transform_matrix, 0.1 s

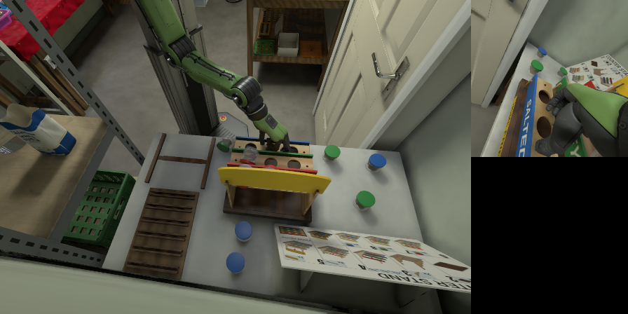R 568 -156 81, 3 -13 -99, 98 19 1, 57, tips 16 11 124, 24 82 125, 6 82 126, -10 40 66. Base. Camera 795 -542 741, -38 35 -85, 74 67 -6
matrix: -0.184 0.982 0.034 0.568 0.974 0.187 -0.128 -0.156 -0.132 0.010 -0.991 0.081; gripper: 0.057; thumb: 0.016 0.011 0.124; index: 0.024 0.082 0.125; middle: 0.006 0.082 0.126; ring: -0.010 0.040 0.066
base: 0.000 0.000 0.000

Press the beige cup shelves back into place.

matrix: -0.185 0.982 0.027 0.567 0.974 0.187 -0.129 -0.156 -0.132 0.002 -0.991 0.093; thumb: 0.019 0.010 0.124; index: 0.026 0.083 0.126
